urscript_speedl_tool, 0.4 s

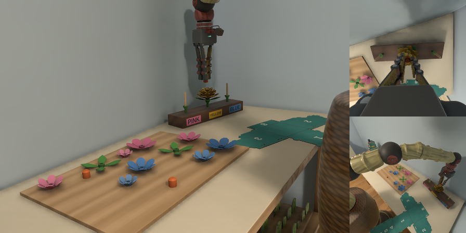R 116 176 1295, 0 100 -1, 76 0 65, 16. Base. Camera 350, -1 26 97, 100 5 0

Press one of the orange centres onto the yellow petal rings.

speedl(in_tool([-0.001, -0.002, 0.001, 0.00, 0.00, 0.00]), a=5)
rq_move(254)
set_base([0.000, 0.000, 0.000])
